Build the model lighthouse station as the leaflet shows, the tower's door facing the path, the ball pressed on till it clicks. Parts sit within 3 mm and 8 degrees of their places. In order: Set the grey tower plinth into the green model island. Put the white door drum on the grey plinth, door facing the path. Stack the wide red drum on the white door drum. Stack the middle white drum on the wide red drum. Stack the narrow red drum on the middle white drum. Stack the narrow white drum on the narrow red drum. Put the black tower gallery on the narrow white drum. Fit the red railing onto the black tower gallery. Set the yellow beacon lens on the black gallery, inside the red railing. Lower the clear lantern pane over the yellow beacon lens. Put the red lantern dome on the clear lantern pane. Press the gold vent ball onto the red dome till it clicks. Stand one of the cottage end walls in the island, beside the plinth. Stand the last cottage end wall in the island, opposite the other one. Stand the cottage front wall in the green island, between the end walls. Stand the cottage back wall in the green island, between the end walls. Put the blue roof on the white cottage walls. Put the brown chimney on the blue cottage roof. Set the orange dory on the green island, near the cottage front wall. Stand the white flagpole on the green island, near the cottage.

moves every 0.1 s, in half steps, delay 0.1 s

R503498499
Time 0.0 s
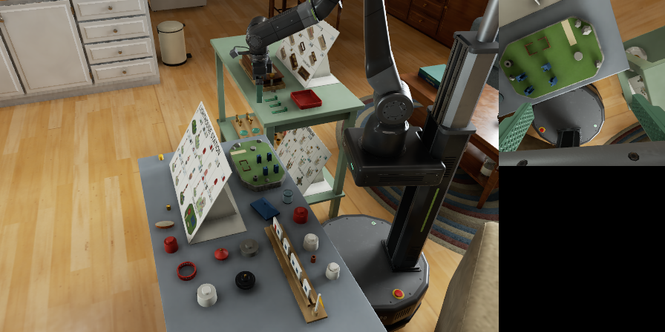C539 R507676572500600500498500600110e577564544

B502499505
B506495519
R500500500 B512490537
B517487552
B521485561
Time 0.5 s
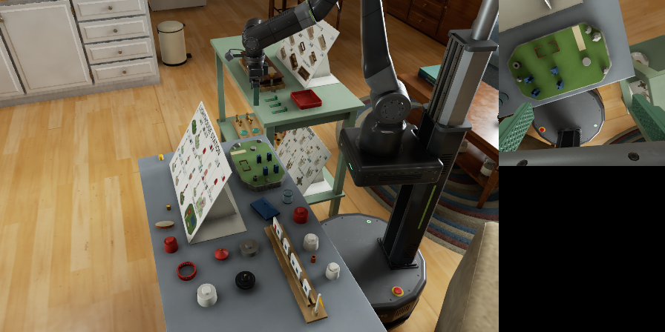C539 R501676566500600500490500600110e574564543

B521484563
B520485559
B516488548
B510492533
B504497515
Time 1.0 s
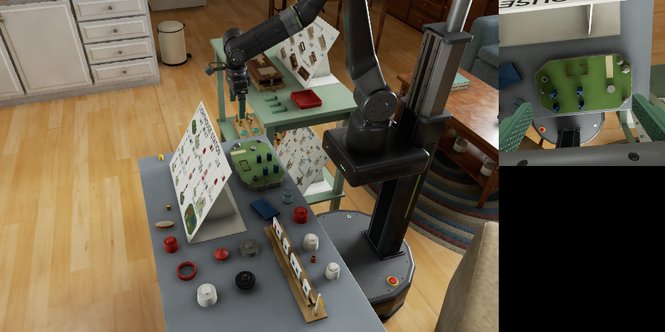C539 R487676545500600500470500595110e563564537

hold
hold
hold
hold
R505508483500500500464
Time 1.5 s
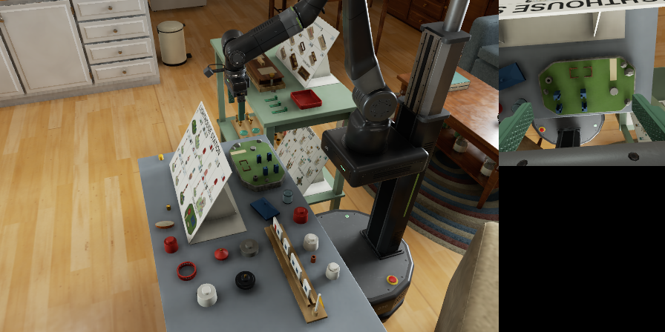C539 R487676543500600500469500595110e562564536

R511518463
R516530440500498500500
R521542422500494500500
R523548412500494500500
R524552410500494500500
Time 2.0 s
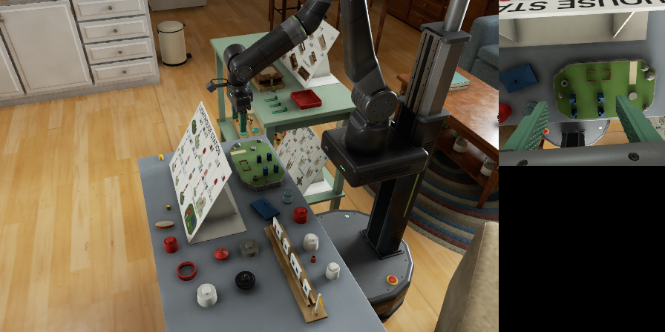C539 R490684529500600500466500594074e561565532

R527552409499494502500
R529552410497492501500
R532552412498492499500
R534552412498494499500
R534552412499494502500
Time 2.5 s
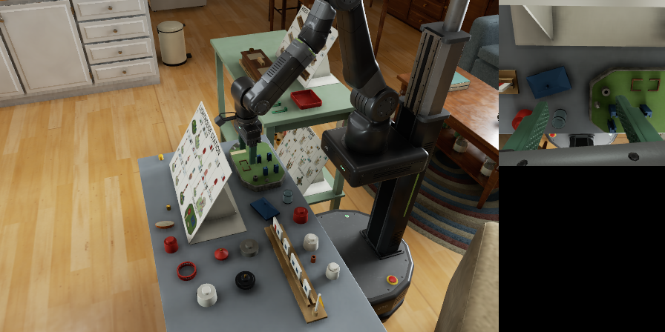C539 R497698505500600501460500592074e557569519

R531552413499492502500
R530554413498492499500
R524552410498494499500
R515550407498494499500
R505546405498494499500
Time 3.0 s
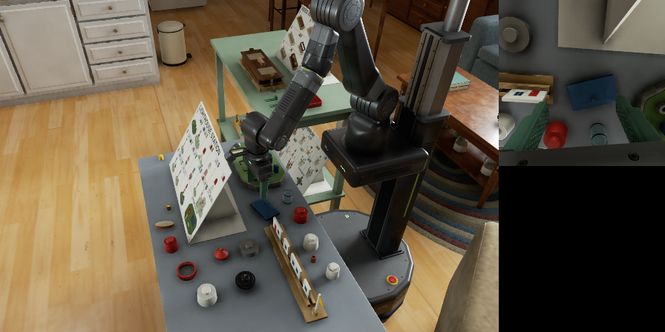C539 R505713481500600501455499589074e553577502

R491542406498494499500
R480538407499492502500
R473538413499494502500
R472538421498494499500
R478536443498496499500
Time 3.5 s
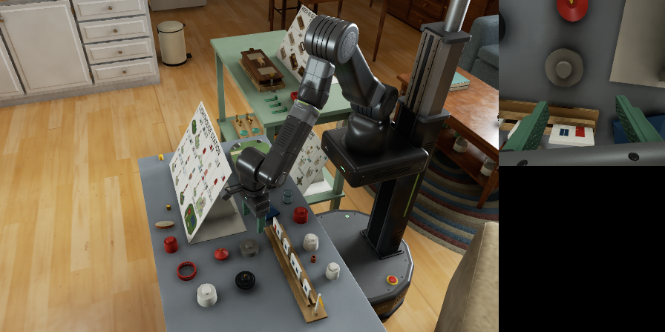C539 R500725456500600501450499586074e549590484

R488530467
R496516488499498502500
hold
hold
hold
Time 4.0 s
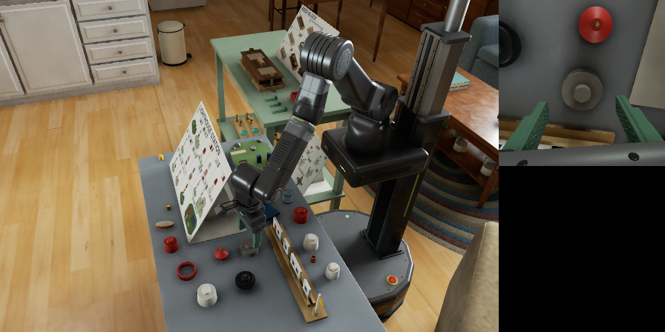C539 R498730449500600501448499585074e546597478

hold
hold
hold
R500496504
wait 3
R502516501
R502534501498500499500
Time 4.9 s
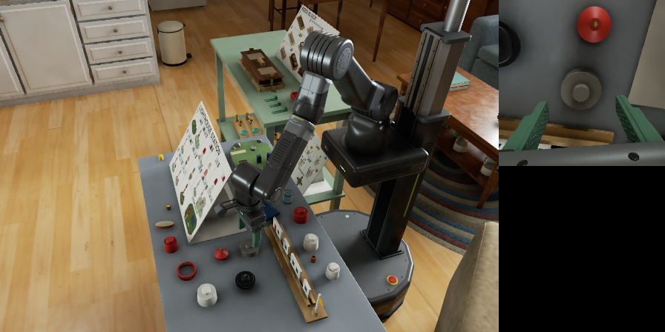C539 R498730449500600500448500585074e546597478

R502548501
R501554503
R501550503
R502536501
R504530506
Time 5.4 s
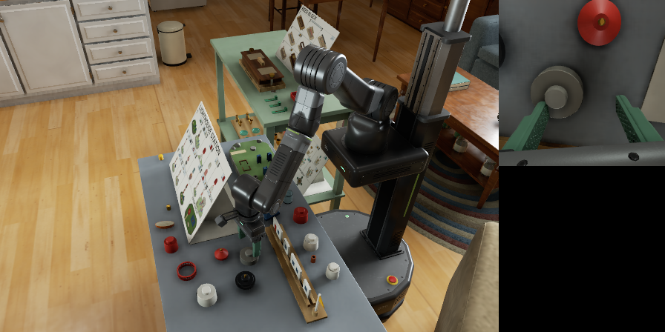C539 R498740449500600499448501585074e542605474

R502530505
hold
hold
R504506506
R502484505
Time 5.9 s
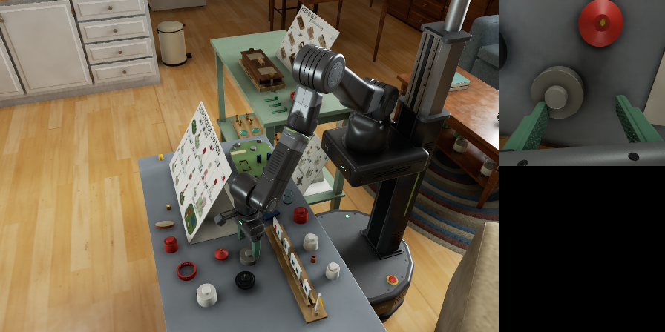C539 R498741449502600496448505585074e541605475

R504452502
R501428492
R501442477
R501472461
R500502468
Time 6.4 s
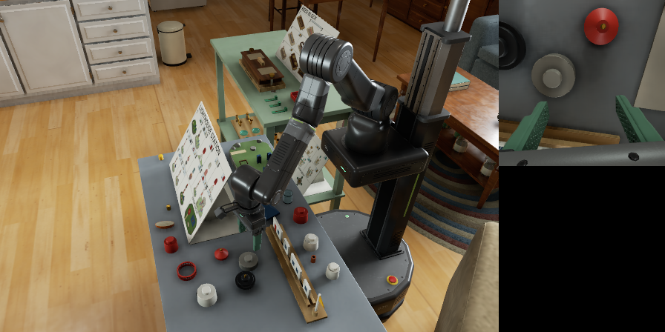C539 R498730446500600499448501585074e546598477

R501520483
R500518496
hold
hold
hold
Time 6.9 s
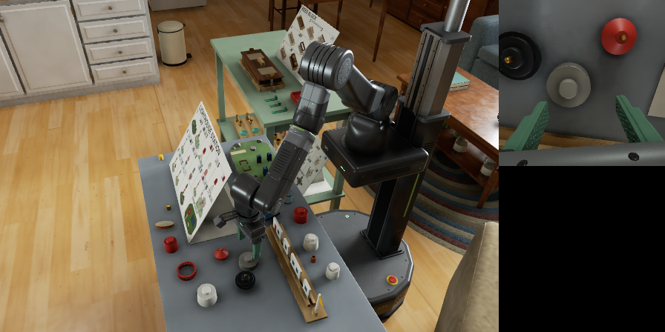C539 R498733441500600500448500585074e546602474

R500492494500490500500
R500484485500478500500
R499484480500474500500
R499492482500474500500
R499506487500478500500
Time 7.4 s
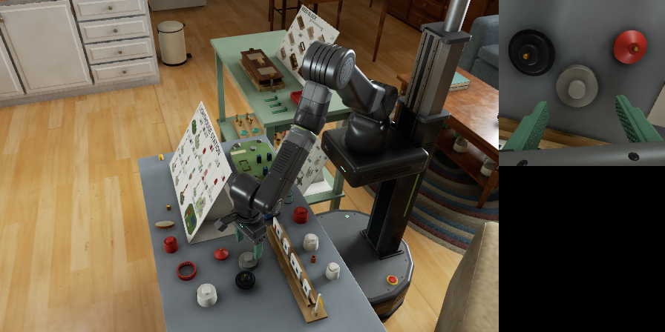C539 R498730438500600500436500577074e547601473

R500516496500482500500
R502512501
hold
hold
hold
R499512502
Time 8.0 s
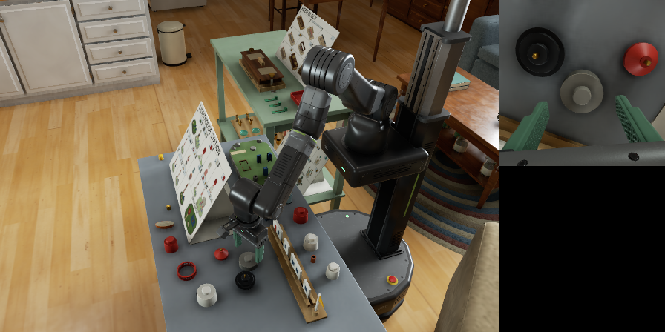C539 R497733436500600500428500569074e546603472

R500526500
R500540500499498502500
R502544501
R501540503
R501530503
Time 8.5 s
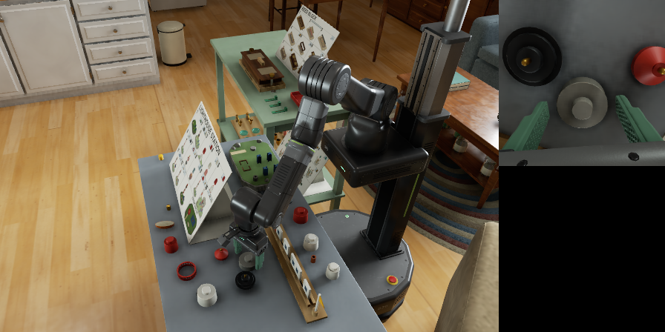C539 R497742436500600500427500569074e544609469

R501514503
R501504503
hold
hold
R501498503500500500479
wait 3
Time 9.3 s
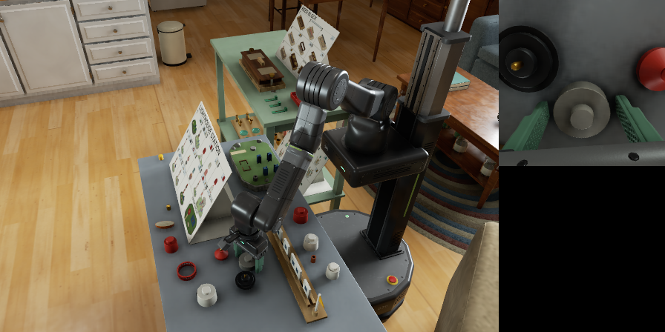C539 R497745436500600500427500569074e543612468

hold
hold
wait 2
R501476503
R502454510
R507436529
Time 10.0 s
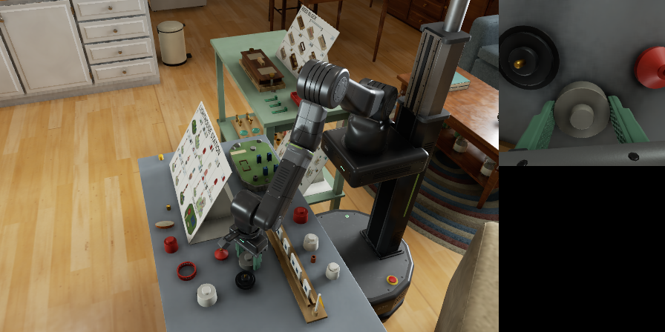C539 R497742436500600500427500569057e544611468

R511430552
R515440578
R520458597
R522474609500490500500
R521482612500480500500
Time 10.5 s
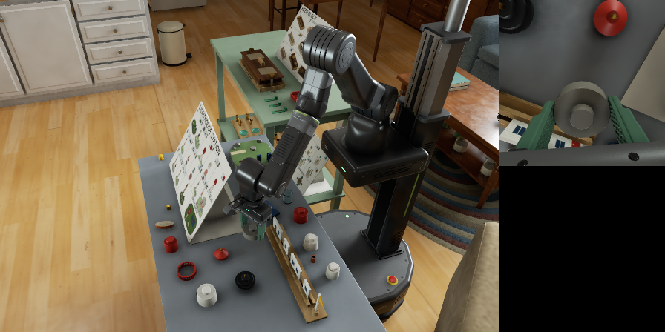C539 R501728455499600499427500568057e547594480

R516488613500474500500
R512490613503472499500
R505492613503470499500
R501492613500470500500
R496494615500470500500
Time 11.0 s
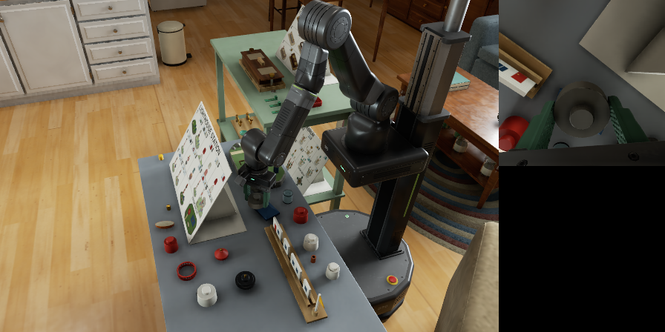C539 R504725485500600500412500547057e545585495

R491494615502470501500
R487494614502472501500
R486494611502472501500
R488494612500470500500
R492492614500470500500
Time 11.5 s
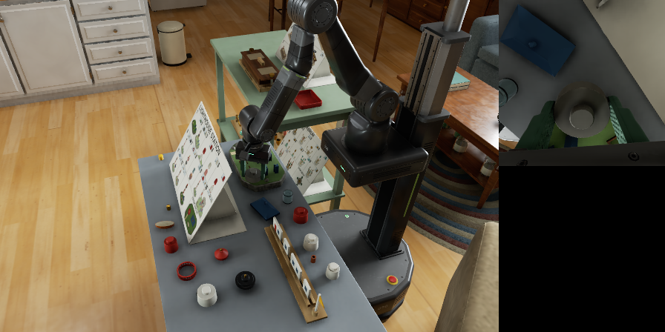C539 R501724515500600499402500522057e540581512

R494490614502470501500
R496490613502470501500
R501488613502470501500
R503488612502470501500
R506494611502470501500
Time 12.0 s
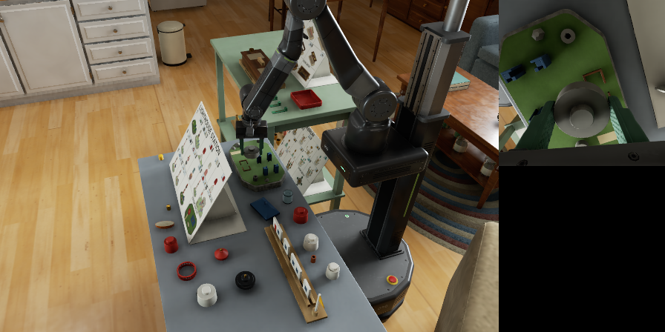C539 R500722545500600499400500494057e537579532

R507504609502472501500
R507524594502474501500
R505542571500476500500
R503550540501484498500
R501544518
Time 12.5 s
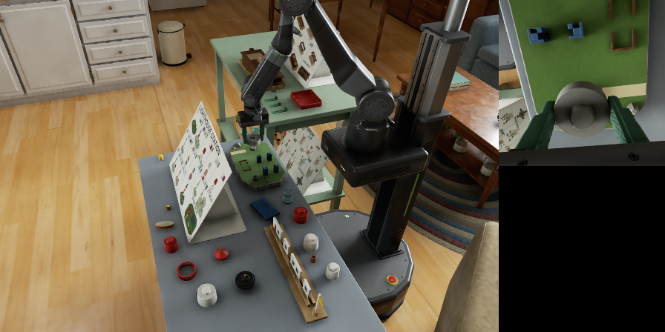C539 R501728570500600499404500470057e532582549

R503524503502500501500
hold
R503498499
hold
hold
hold
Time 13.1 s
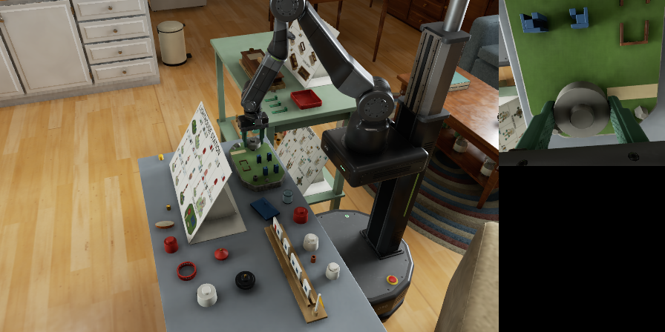C539 R501732571500600500405500470057e527587551

R503498497
R502498496
R502498496
hold
hold
hold
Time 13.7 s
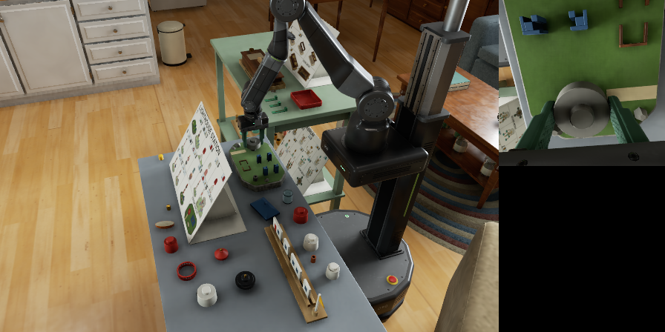C539 R501732570500600500405500470057e527587551

R503508499
R501516498501500503500
R501518498
R503514499
R503510499
R503510499
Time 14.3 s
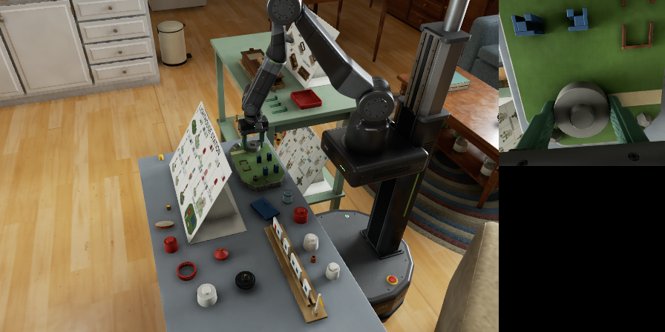C539 R501736570499600500405499470057e524590551

hold
hold
R503500499500500500517
hold
hold
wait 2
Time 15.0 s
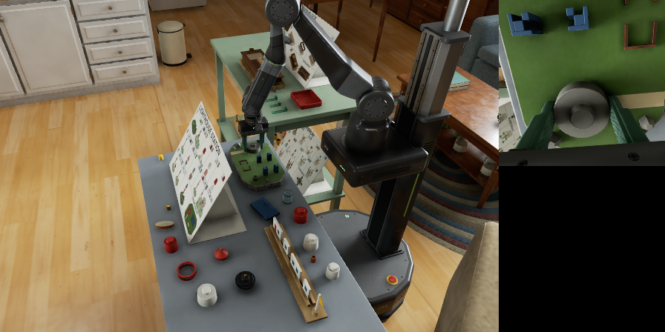C539 R501737570499600500405499470057e524591551

hold
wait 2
R500478500
R501454498
R503426497
R504408491
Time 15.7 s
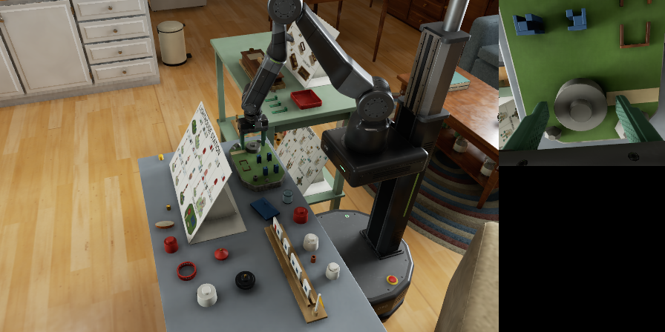C539 R501733570499600500405499470074e527587551

R503400477
R503404460
R505418441
R508432423
R508450408498498499500
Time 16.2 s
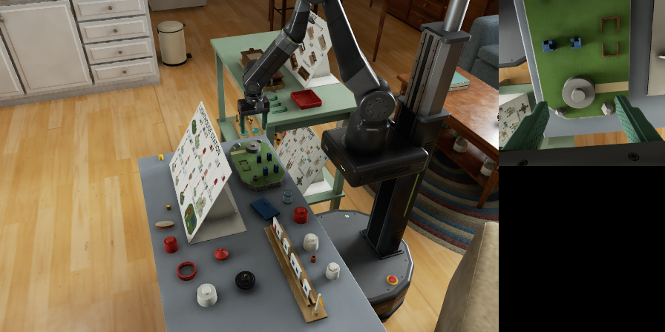C539 R502709562499600500405499470074e547571544

R508466397498496499495
R508480391500494500500
R509486389500492500500
R509488389498492499500
R508490391498494499500
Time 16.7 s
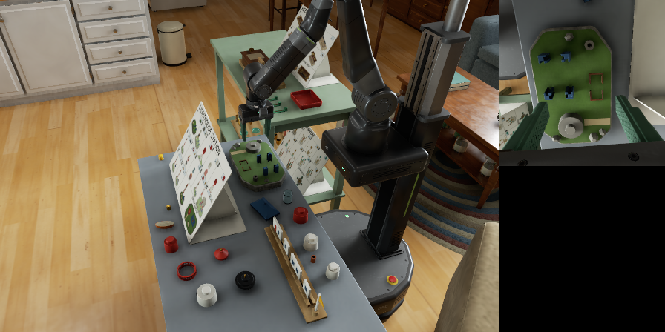C539 R504700535499600501406500466074e558566531

R508490391498494499500
R509490389498492499500
R509490389497492501500
R508490391497494501500
R508490391498494499500
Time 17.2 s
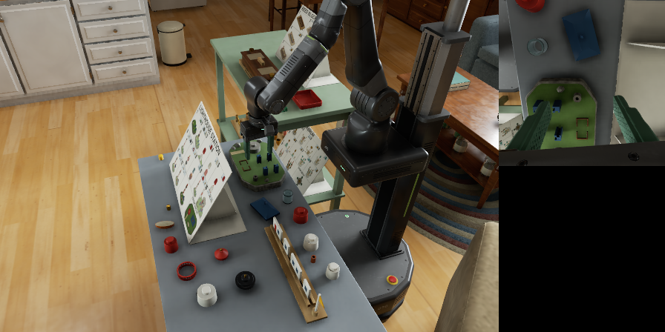C539 R506697505499600500408500460069e563566519

R507490390498492499500
R503494389500492500500
R496500390500494500500
R487508391498494499500
R479514394498492499500
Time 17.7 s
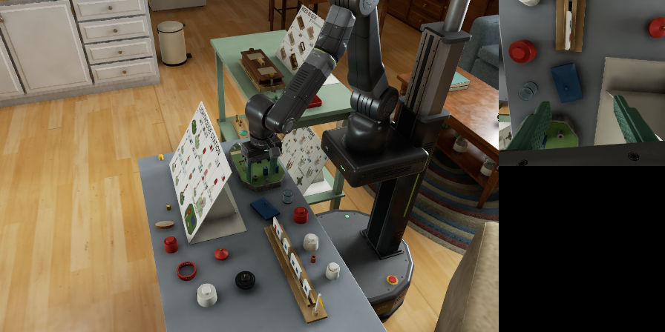C539 R507695476499600501411500454069e564570506

R471520397498492499500
R465526401498494499500
R460532408498494499500
R454536412499492502500
R449540414499492502500
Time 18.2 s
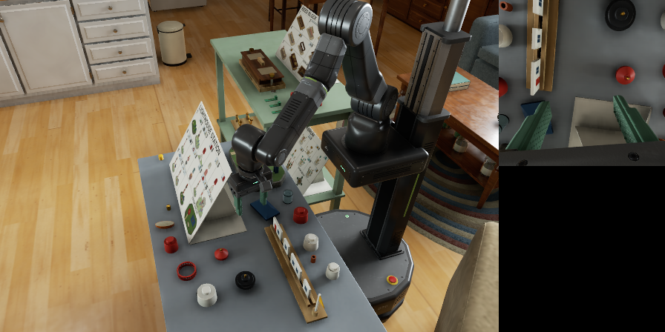C539 R498701448501600501414501449069e556582489

R446542417497494501500
R442544422498494499500
R441546424498492499500
R442550426499492502500
R442550426499494502500
